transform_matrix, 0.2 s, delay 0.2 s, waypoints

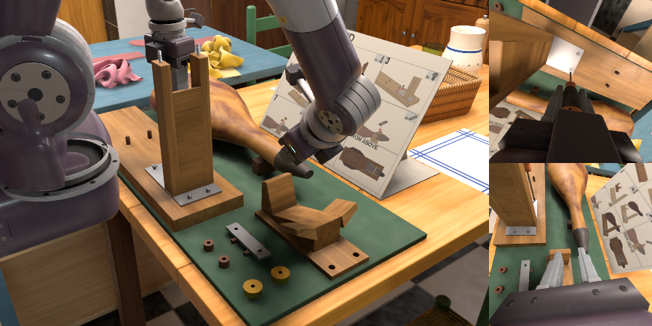R 451 -139 923, 24 70 -67, 94 -1 33, 30. L 362 133 950, 1 0 -100, -23 97 0, 30. Base. Camera -29 -690 1310, 49 72 -50, 82 -57 -1
right matrix: -0.227 0.944 0.241 0.451 0.714 -0.007 0.700 -0.139 0.662 0.331 -0.672 0.923; gripper: 0.030
left matrix: -0.974 -0.227 0.014 0.362 -0.227 0.974 0.001 0.133 -0.014 -0.002 -1.000 0.950; gripper: 0.030
base: 0.000 0.000 0.000

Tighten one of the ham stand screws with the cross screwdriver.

right matrix: -0.223 0.946 0.237 0.451 0.715 -0.006 0.700 -0.140 0.663 0.325 -0.674 0.923
left matrix: -0.973 -0.230 0.007 0.362 -0.230 0.973 -0.001 0.133 -0.007 -0.003 -1.000 0.961; gripper: 0.000
base: 0.001 0.000 0.001
